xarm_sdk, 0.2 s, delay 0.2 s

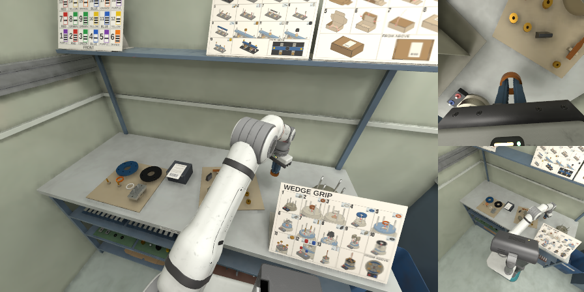R -196 -606 172, 0 0 -100, 75 -66 0, 9. Base. Head -77 36. Camera -57 64 780, 18 -79 -58, -98 -22 0
arm.set_servo_cartesian([-195.9, -605.9, 171.7, -179.8, -0.2, 48.5])
arm.set_gripper_position(69)
base.move(0.0, 0.0, 0.0)
head.move(-77.3, 35.8)

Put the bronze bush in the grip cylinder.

arm.set_servo_cartesian([-195.9, -605.8, 172.1, -179.8, -0.2, 48.5])
arm.set_gripper_position(105)
base.move(-83.4, -0.6, -1.7)
